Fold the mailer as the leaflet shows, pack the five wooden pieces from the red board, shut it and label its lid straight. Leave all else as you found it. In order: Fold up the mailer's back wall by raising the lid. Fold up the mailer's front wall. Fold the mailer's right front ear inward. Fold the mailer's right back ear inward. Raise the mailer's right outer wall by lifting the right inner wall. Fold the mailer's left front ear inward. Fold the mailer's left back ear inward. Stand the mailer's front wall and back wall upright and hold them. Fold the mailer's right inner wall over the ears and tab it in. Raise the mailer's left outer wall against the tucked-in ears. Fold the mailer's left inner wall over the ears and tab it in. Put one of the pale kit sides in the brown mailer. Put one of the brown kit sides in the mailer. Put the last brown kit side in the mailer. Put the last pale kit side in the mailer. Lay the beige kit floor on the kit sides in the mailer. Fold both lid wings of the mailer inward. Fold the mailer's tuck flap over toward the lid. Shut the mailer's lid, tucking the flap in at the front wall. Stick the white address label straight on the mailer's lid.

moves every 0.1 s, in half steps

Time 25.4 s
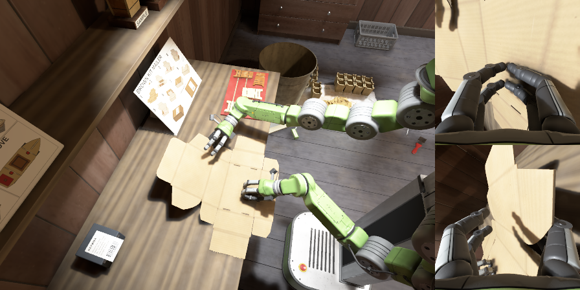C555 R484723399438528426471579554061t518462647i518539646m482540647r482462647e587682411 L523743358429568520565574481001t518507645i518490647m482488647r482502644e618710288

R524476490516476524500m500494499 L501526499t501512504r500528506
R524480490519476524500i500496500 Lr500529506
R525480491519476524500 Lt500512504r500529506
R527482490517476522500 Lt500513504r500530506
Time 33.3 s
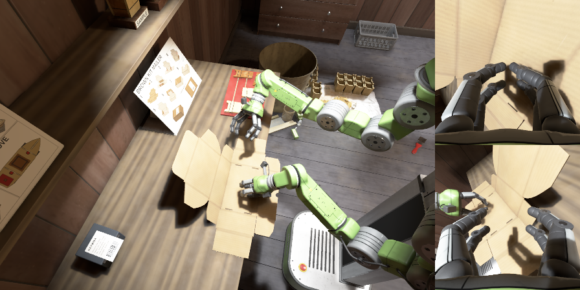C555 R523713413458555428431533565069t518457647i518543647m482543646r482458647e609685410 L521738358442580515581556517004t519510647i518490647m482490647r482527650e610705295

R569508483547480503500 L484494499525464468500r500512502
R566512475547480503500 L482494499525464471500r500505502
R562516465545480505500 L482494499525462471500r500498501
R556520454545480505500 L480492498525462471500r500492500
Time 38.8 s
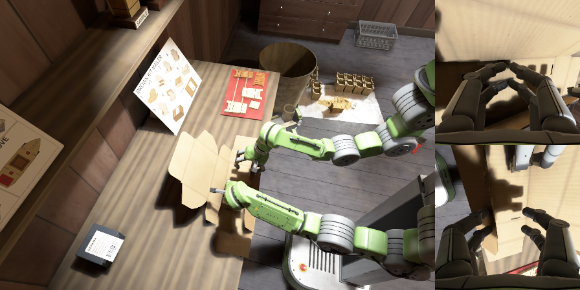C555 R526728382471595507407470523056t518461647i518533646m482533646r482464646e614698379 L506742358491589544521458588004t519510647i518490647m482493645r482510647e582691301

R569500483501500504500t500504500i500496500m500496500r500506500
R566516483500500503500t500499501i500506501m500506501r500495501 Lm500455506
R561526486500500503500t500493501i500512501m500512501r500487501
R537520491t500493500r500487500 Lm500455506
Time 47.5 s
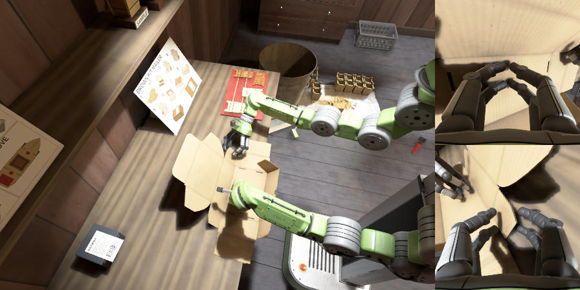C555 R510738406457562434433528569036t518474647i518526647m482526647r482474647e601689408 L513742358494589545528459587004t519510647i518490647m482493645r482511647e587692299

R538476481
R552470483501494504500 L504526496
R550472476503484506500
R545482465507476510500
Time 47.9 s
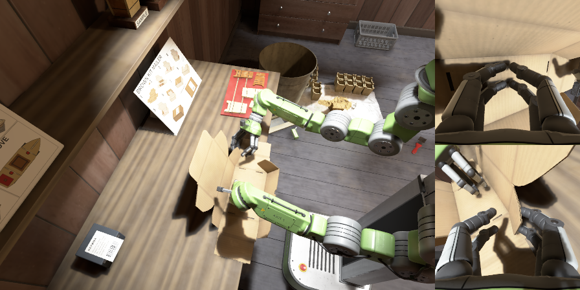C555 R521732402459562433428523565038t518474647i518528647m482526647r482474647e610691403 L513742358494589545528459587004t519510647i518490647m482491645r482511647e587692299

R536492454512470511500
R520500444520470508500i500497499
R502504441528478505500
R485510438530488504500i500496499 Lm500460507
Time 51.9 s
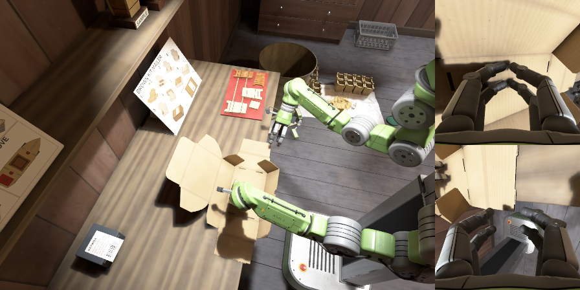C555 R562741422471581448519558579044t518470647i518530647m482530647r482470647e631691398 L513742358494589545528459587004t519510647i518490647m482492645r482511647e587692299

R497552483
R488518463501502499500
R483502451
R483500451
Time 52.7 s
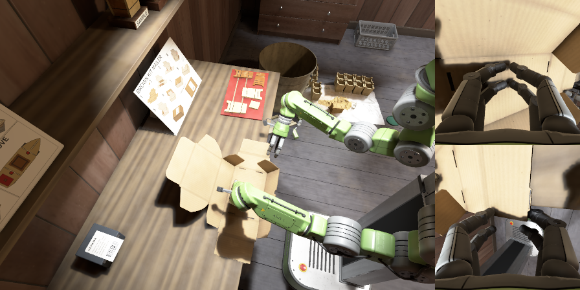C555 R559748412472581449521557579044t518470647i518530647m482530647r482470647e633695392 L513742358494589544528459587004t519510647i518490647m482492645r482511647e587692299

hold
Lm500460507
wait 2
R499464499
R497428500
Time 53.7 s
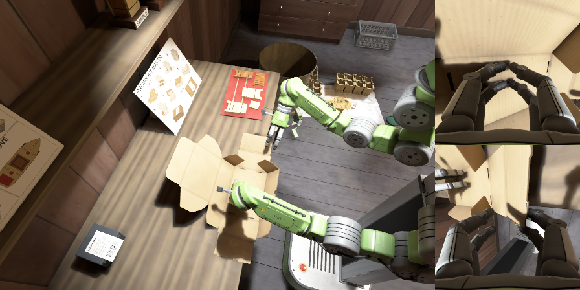C555 R553726410471581449522557579045t518470647i518532647m482530647r482470647e630689394 L513742358494589544528459587004t519510647i518490647m482492645r482511647e587692299

R451432467i500498500e470484505
R450438460e469480503
R448444453e469480501
R449452446t500504500i500499500r500503500e470484496
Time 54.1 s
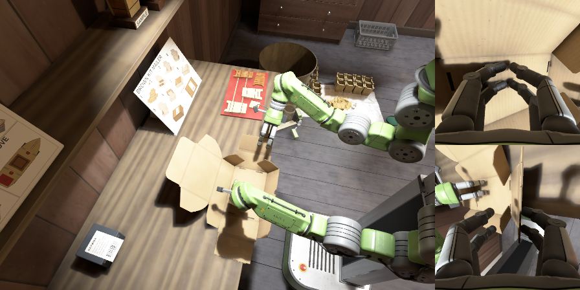C555 R542713401472581449522557579044t518470647i518531647m482531647r482470647e623685395 L513742358494589544528459587004t519510647i518490647m482492645r482511647e587692299

R459462433t500506500r500506500e479498488 Le507508498
R470470421t500506500e490504479
R476482416t500506500r500506500e495510476 Le507508498
R476496413t500502500i500499500r500502500
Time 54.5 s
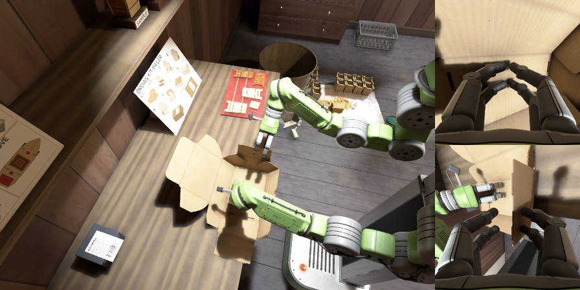C555 R536707385472581449522557579036t518478647i518530647m482531647r482477647e620685391 L513742358494589544528459587004t519510647i518490647m482492645r482511647e587692299

R476514413t500506498i500490498m500490498r500509497
R477530417
R480546425r500506498
R482552438t500504499i500494499m500491498r500505499
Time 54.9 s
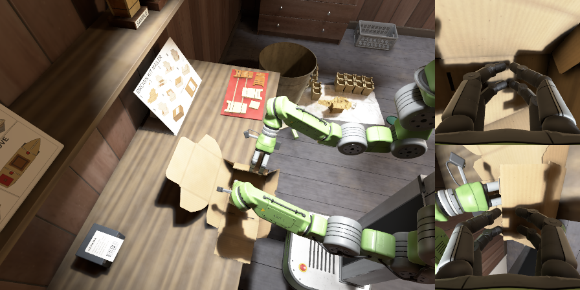C555 R531714368472581449522557579022t518483645i518521645m482524645r482483645e619689386 L513742358494589544528459587004t519510647i518490647m482492645r482511647e587692299

R489538462m500493499
R496512487t500504499i500495499m500493499r500505499
R503480517i500494499m500494500r500506499
R509456539t500494502i500502502m500502503r500493503
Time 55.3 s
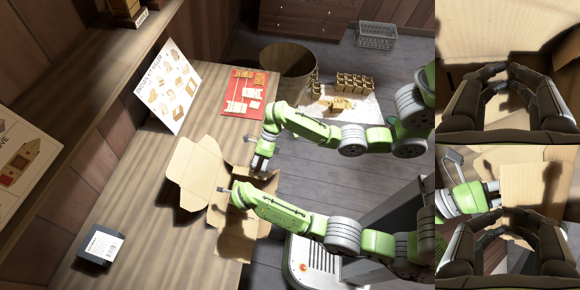C555 R531714368471581449521557579013t518487644i518515644m482516644r482489643e619690385 L513742358494589545528459587004t519510647i518490647m482492645r482511647e587692299

R511444546 Lm500459507
R509440545r500489503e493470516
R509440545r500495501e488472519
R508444541r500499500e489470517 Le507514498
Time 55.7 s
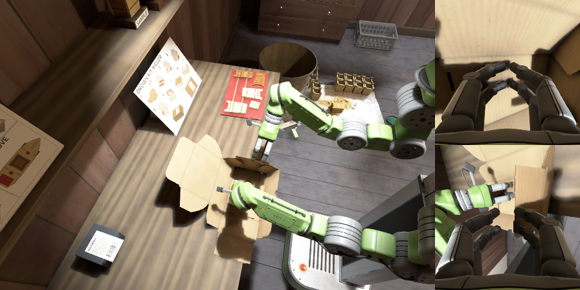C555 R534701378471581449521558579024t518480646i518519646m482520647r482479647e618684388 L513742358494589545528459587004t519510647i518490647m482492645r482511647e587691299

R505466524e493480510
R502488507
hold
hold
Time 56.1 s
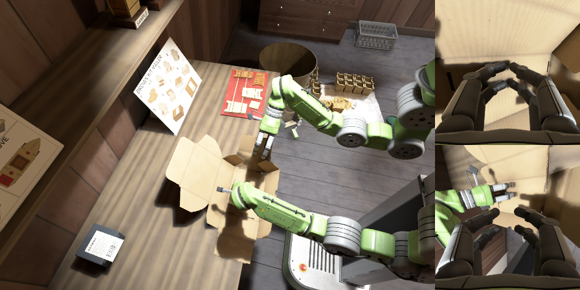C555 R535698380471581449522558579024t518480646i518519647m482520647r482480647e617682390 L513742358494589545528459587004t519510647i518490647m482492645r482511647e587692299

hold
hold
L503508497
R496504496 L501486499t500503500i500497500m500456506r500502500
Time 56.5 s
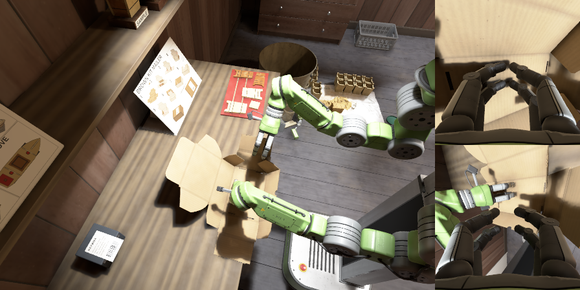C555 R534698380471581449522558579024t518480646i518519647m482520647r482480647e617682390 L513741358495589544527459587004t519510647i518490647m482486648r482510647e587692299

R485514475507502501500 L500452492t500508500i500492500m500452502r500508500
R476528452516502501500 L500422480t500513500i500487500m500455497r500512500
R478558457524504501500 L499402475t500510500m500484496
R481584474530504504500 L502400469500504503500m500521498
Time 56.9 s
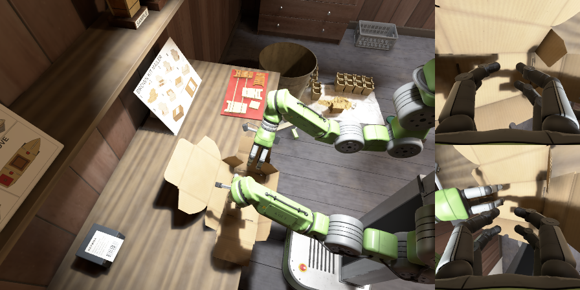C555 R529708373471587460523547585024t518480646i518519647m482520647r482480647e616686386 L512724354494590544528459587028t519522647i518478647m482444648r482521647e586686298

R482596472531504505500 L509418456504518510500m500532499
R484594462531504505500e505528483 L513442443510534518500m500527499e512500470
R488598461530506504500e510508481 L517466430515542522500m500515499e516524466
R491598469524504504500e515504484 L520484422513544524500m500507499e519528463
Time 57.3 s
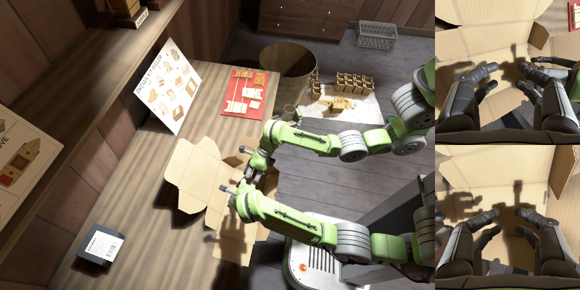C555 R525729366468593481525528593024t518480646i518519647m482520647r482480647e619692380 L515713342493585553553458574030t519523647i518477647m482475647r482523647e589685293

R495588482514502503500 L522496419513546524500
R501574493 L524500420513546524500
R503556500 L522500422515546525500
R503540503 L524500423515544525500
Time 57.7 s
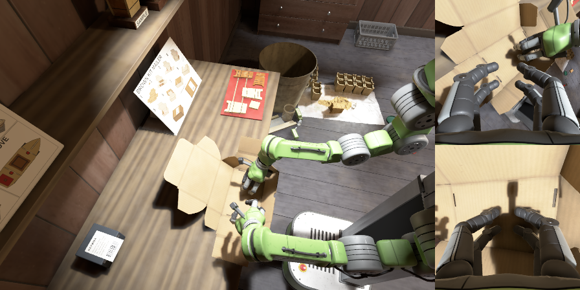C555 R525741365467593485525524594024t518480646i518519647m482517645r482480647e621695378 L519712325497578563581464547030t519523647i518477647m482477647r482523647e594688286

R504530501 L525510425513544524500
Rm500505503e500552500 L527524429513546524500
Rm500508505 L530538437513546524500
Rm500510506e501552499 L534552450513544524500
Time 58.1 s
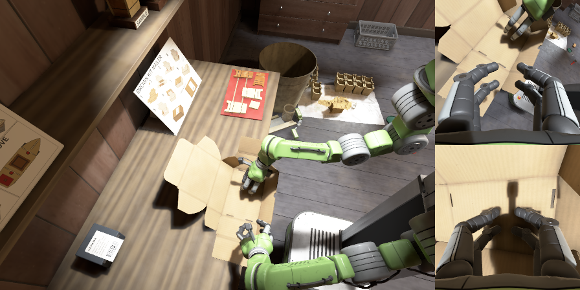C555 R525742366467593485525524594024t518480646i518519647m482514642r482480647e621696378 L526718311505571570596478515030t519523647i518477647m482477647r482523647e596689281

Rm500511507 L536562463513544524500
Rm500512507e506510500 L538566472513544524500e507510493
Rm500513507 L536568477513544524500e503502494
Rm500514507e506508500 L534564482513542521500e500502494
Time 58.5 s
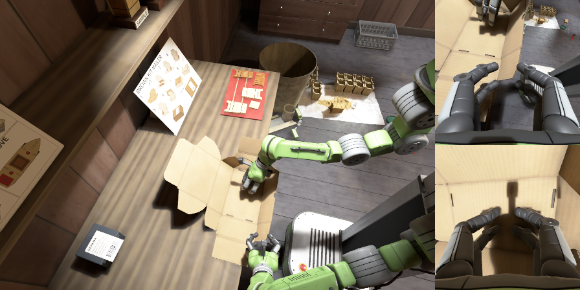C555 R525742365467593485525524594024t518480646i518519647m482515643r482480647e621696378 L534732305517565574598496481030t519523647i518477647m482477647r482523647e598692279

Rm500515508 L520540488507526513500e497502497
Rm500517508 L507514496
Rm500518508 L500502500499502501500
Rm500519508
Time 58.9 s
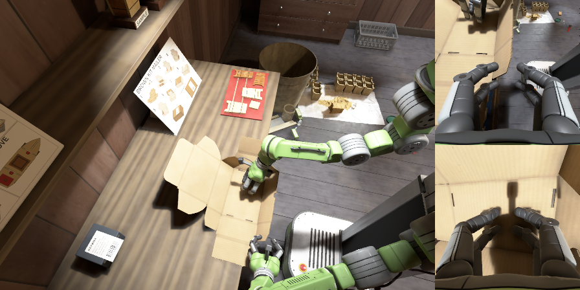C555 R525741365467593485525524594024t518480646i518519647m482515645r482480647e621696378 L536735304520564574596500473030t519523647i518477647m482477647r482523647e597692278

Rm500520507
Rm500521507
Rm500522507
L496502501
Rm500523507 L494502500
Rm500524507
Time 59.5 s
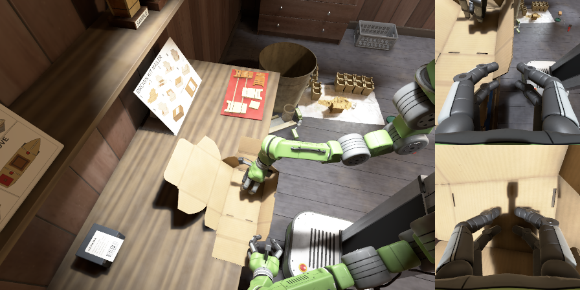C555 R525741365467593485525524594024t518480646i518519647m482516646r482480647e620696378 L536735304520564574596500474030t519523647i518477647m482477647r482523647e597693278

Rm500524506
Rm500525506
Rm500525506
Rm500526506 L496508507
Rm500526506 L493522519500502500500
Rm500527506 L481524523500504500500e480508503
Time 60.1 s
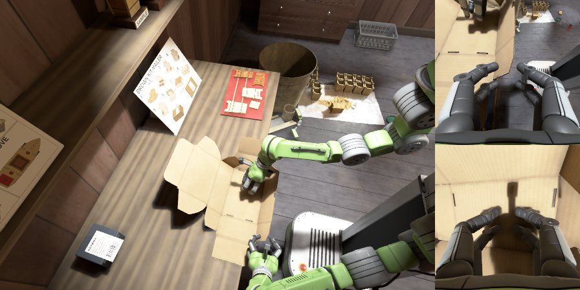C555 R525741365467593485525524594024t518480646i518519647m482517646r482480647e620695378 L535737306521564574596500473030t519523647i518477647m482477647r482523647e596694279

L458510521e460494498
Rm500528506 L444492521e450488497
L444478527e455490501
Rm500529505 L451474536
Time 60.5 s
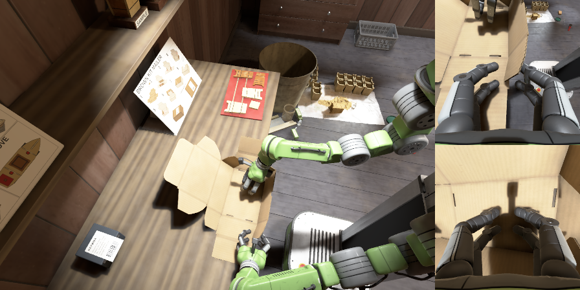C555 R525741365467593485525524594024t518480646i518519647m482518646r482480647e620696378 L525736311522564574596500471031t519524647i518477647m482477647r482523647e587692279

L460480547
Rm500529505 L471488559496504501500
L486494567487512504500t500498499
L500500569479516507500
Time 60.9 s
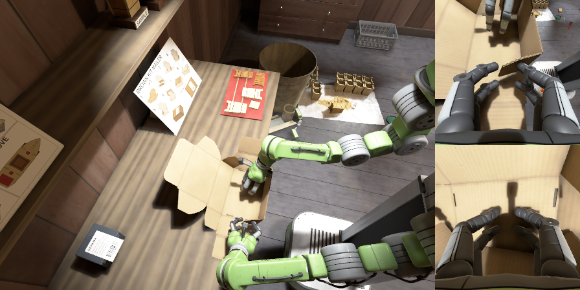C555 R524741364467593485525524594024t518480646i518519647m482519646r482480647e620696378 L519733322524567570594500467030t519523647i518477647m482477647r482523647e581691283

L513506568478518509500
Rm500529505 L527512562479518510500
L541518550482516507500
L534518516487508504500t500504501i500497500m500497500r500503500
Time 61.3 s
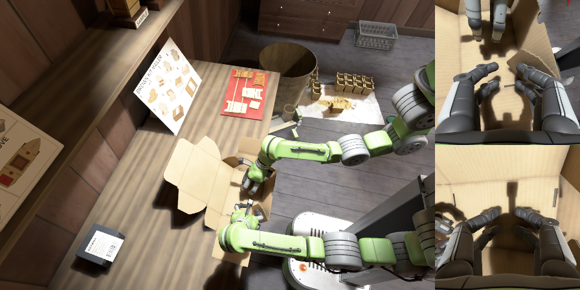C555 R524741365467593485525524594024t518480646i518519647m482518645r482480647e620696378 L525736334528579555589500455029t518522646i518477647m482477647r482523647e584691290

R504530501 L512508459496498499500t500505501
L494500417501484490500t500506501e502496469
R504530501500500500500 L485498403507468481500
L474496414509460476500
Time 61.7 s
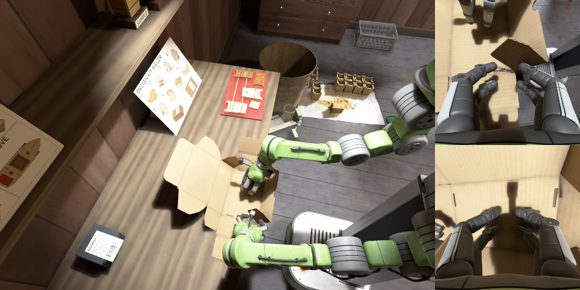C555 R525741365467593485525524594024t518480646i518519647m482518645r482480647e620696378 L525736321526577558594494465037t518527647i518474647m482474647r482525647e586691285

L453488436509458476500t500499500
L433482463507456476500
L419478492507456476500
L414476509507456476500
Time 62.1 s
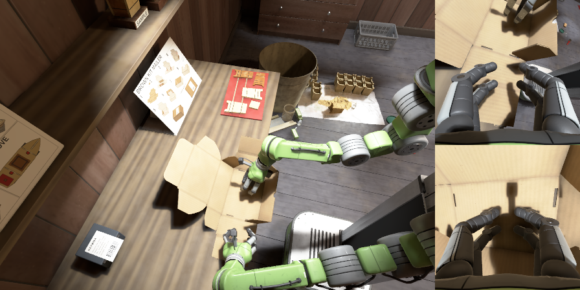C555 R524741364467593485525524594024t518480646i518519647m482519645r482480647e620696378 L513733312519569570597478495036t518526647i518474647m482474647r482525647e576686279

L411476515508456477500
L410480519508456477500
L411486520508456477500
L416506524507458479500
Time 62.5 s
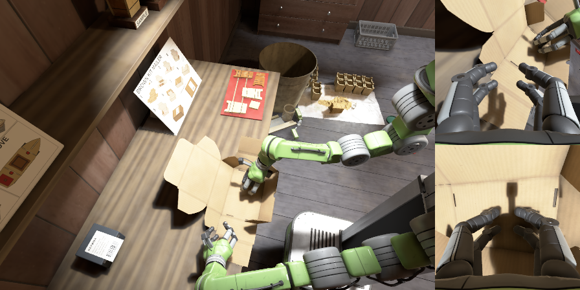C555 R524741364467593485525524594024t518480646i518519647m482519645r482480647e620696378 L494728315508562578588459523036t518526647i518474647m482474647r482525647e564681277

L424536530507462481500
L445546528504472487500
L473530516501486496500
hold
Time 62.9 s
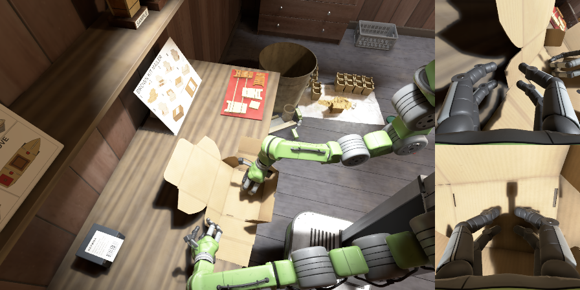C555 R524741364467593485525524594024t518480646i518519647m482519645r482480647e620696378 L482735319499558581578449537036t518526647i518474647m482474647r482525647e557681277

Rm500529506 L499502504499498501500
hold
Rm500528506 L502506518
L510516551
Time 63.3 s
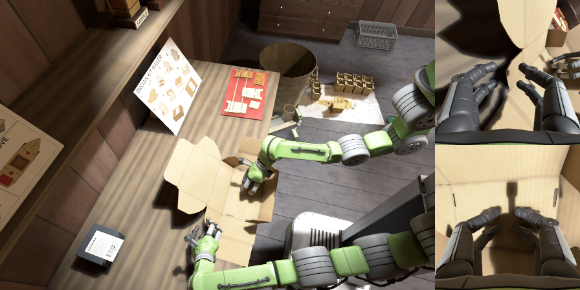C555 R524741364467593485525524594024t518480646i518519647m482519645r482480647e620696378 L482735320498559581578450538036t518526647i518474647m482474647r482525647e558682278

L521512559
L536486526e546526513
L548466496500504506500e554524499
L556466488500516511500
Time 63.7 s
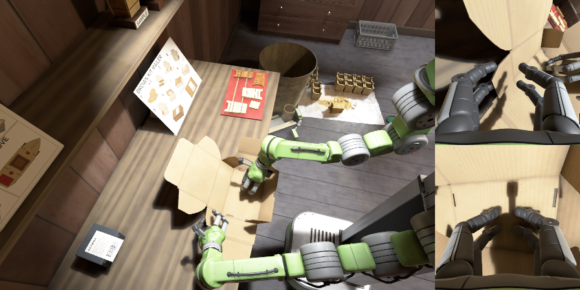C555 R524741365467593485525524594024t518480646i518519647m482518645r482480647e620695378 L489733327497559581579452538037t518526647i518473647m482474647r482525647e567687281

L556476493499528518500
L550490506496534524500
L543500519492536528500
L533504532485536530500m500502500
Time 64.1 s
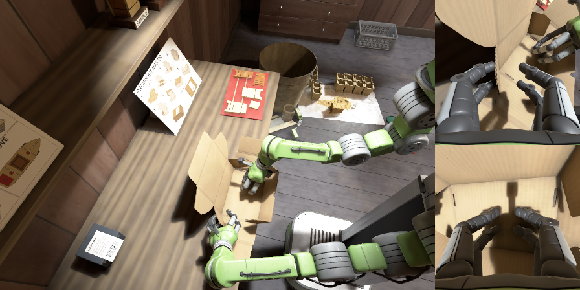C555 R524741365467593485525524594024t518480646i518519647m482518645r482480647e620695378 L500730327504562578593468520038t518526647i518472647m482473647r482525647e574689282

L525508543478532532500i500503500m500501500
L518516556474524533500
L511526566474518530500i500506500
L500536572475514523500i500509499
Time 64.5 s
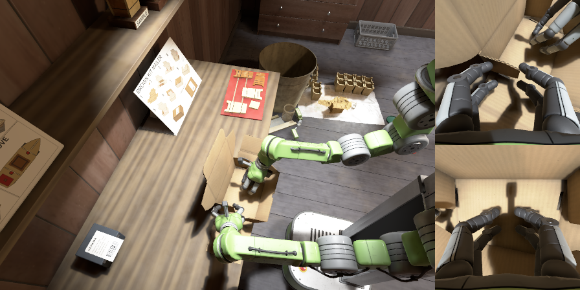C555 R524740365467593486525523594024t518480646i518519647m482524646r482480647e620695378 L504733336500575566600494507046t519527647i518465647m482474647r482526647e579692288

Rm500522505 L498526551485514513500i500513499
Rm500521505 L504482499501522504500i500508499
Rm500521505 L510458452513528498500
Rm500522506 L503464425518532495500i500502500
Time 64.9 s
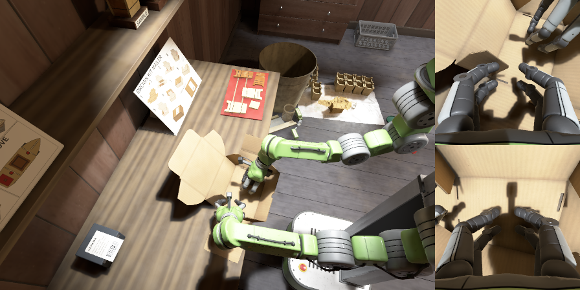C555 R524740365467593486525523594024t518480646i518519647m482521646r482480647e620695378 L505731338506577564600500492032t519526647i518478646m482474647r482526647e577691289

Rm500522506 L487490418520532494500i500498500
Rm500521506 L469516423518532495500i500496501
L462532433517530497500i500495501
Rm500520505e510510501 L465532447514524497500e417470471
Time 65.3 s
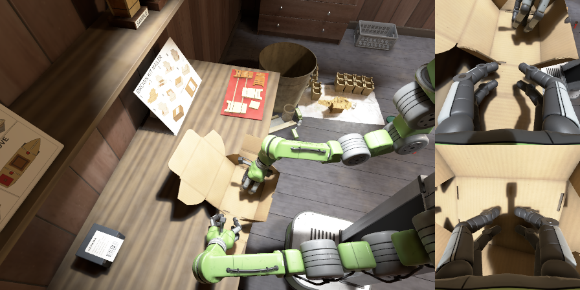C555 R524740365467593486525523594024t518480646i518519647m482521646r482480647e620695378 L501733322524567571595499469035t519526647i518476647m482474647r482526647e562683282

Rm500520506 L472526457511520497500i500498500
Rm500519506 L475522462507516498500
L484512476503510500500
hold
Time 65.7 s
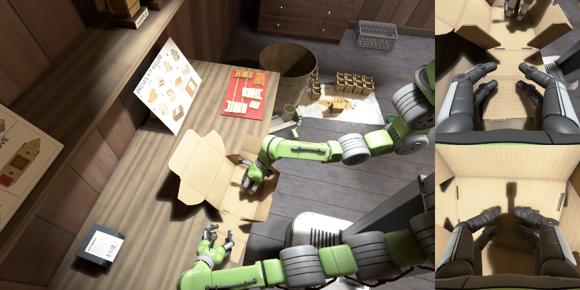C555 R524740365467593486525523594024t518480646i518519647m482521646r482480647e620695378 L496737314534561572590500457036t519526647i518474647m482474647r482526647e548676277

hold
Rm500518505
hold
hold
hold
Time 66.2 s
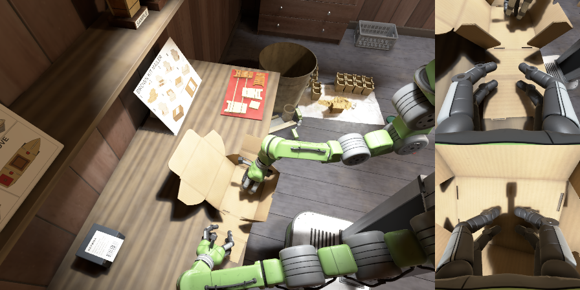C555 R524740365467593486525523594024t518480646i518519647m482521646r482480647e620695378 L496737314534562571590500457036t519526647i518474647m482474647r482526647e548676277

L500500500500498500500 B500503497
R507534498497498500500m500517506 L504500499 B500506494
R506534497497496500500 L506500497500496500500 B500508492
R506534497497496500500 L507502496 B500510490
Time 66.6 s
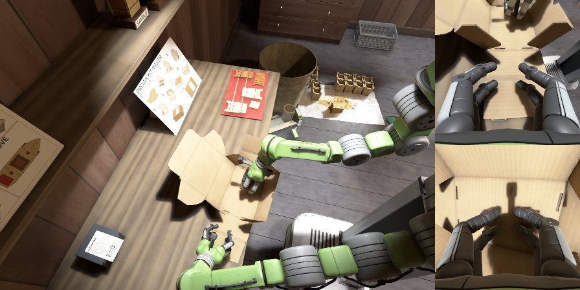C555 R524740365467593486525523594024t518480646i518519647m482520646r482480647e621695377 L496737314533562571590500457036t519526647i518474647m482474647r482526647e549678276

R506534497497496500500 L510502496501494499500 B500513488
R507534498497494500500 L510502496501494499500 B500514486
R506534497497494500500 L511502494500494500500 B501515485
R506534497496494499500 L510500496500494500500 B501515485
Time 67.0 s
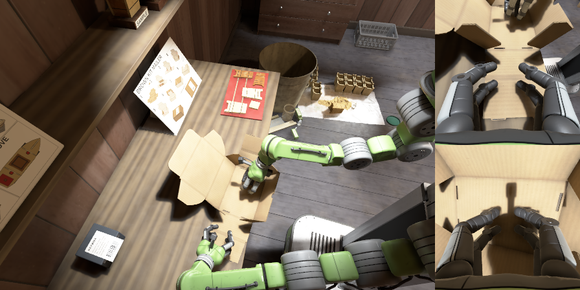C555 R524740365467593486525523594024t518480646i518519647m482520647r482480647e621695373 L496737314533562571591500458036t519526647i518474647m482474647r482526647e550680274

R506534497496494499500m500519505 L511500497500494500500 B500515486
R506534497 L508502497500496500500 B500513487
R506534497496496501500m500518505 L510500498500496500500 B500512488
R507536498496496501500 L508500500501496499500 B500510489
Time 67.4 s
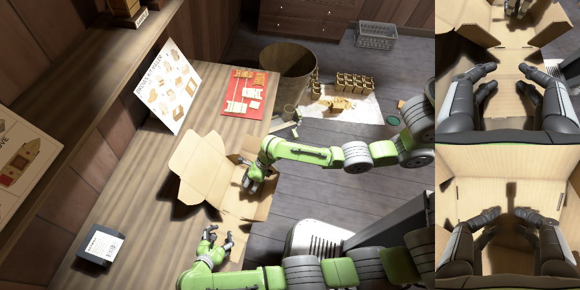C555 R524740365467593486525523594024t518480646i518519647m482521647r482480647e620695369 L496737314533562571591500458036t519526647i518474647m482474647r482526647e550683272

L506500500 B500508491
R507536498496498499500m500517505 L503500500500498500500 B500506494
hold
Rm500517505
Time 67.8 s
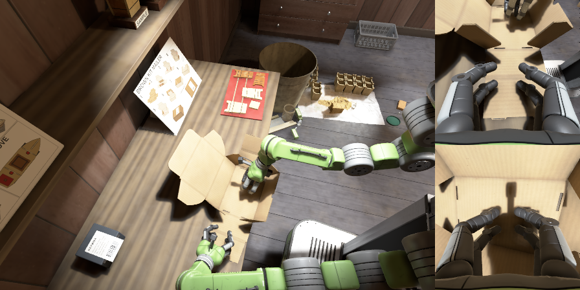C555 R524740365467594486526523594024t518480646i518519647m482521647r482480647e620695367 L496737314534561571590500457036t519526647i518474647m482474647r482526647e550684271

R507534496
hold
hold
hold
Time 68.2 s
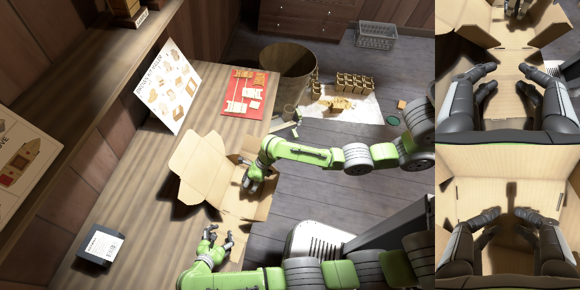C555 R524740365467593486525523594024t518480646i518519647m482520647r482480647e620695367 L496737314534561571590500457036t519526647i518474647m482474647r482526647e550684271

R500500500500500500500 Lt500501500i500499500m500498500r500502500
Lt500516502i500484502m500484502r500516502
Lt500542499i500457499m500457499r500543499
Rm500511502 Lt500560488i500439489m500436488r500561489
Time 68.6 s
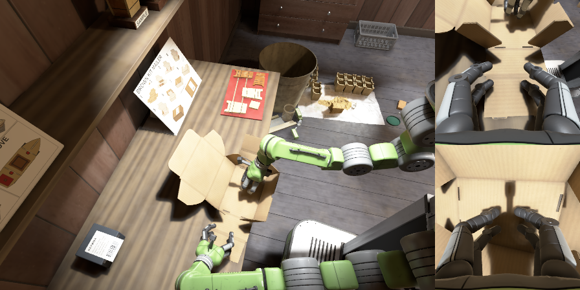C555 R524739365468594487526522594024t518480646i518519647m482526650r482480647e620694367 L496737314534561571590500457070t519544649i518458649m482458649r482542649e551684271

Rm500509501 Lt500555480i500443482m500441480r500557482
Rm500508500 Lt500535481i500461481m500462481r500539481
Rm500506500
Rm500505500
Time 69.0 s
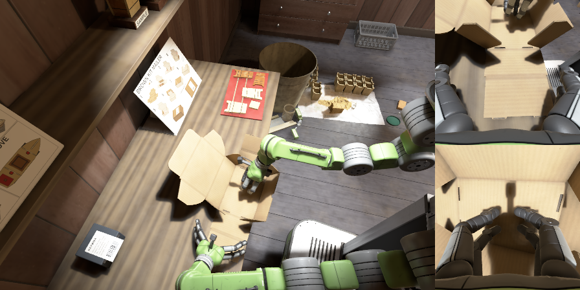C555 R524740365467594487526522594024t518480646i518519647m482526649r482480647e620694367 L496737314534561571590500457126t519595633i518400631m482399630r482600631e551684271

Rm500504500 Li500498498
Rm500503501 Lt500501498
R504510501m500502501 L502502510500502500500
R504518501m500501501 L501510534499508499500
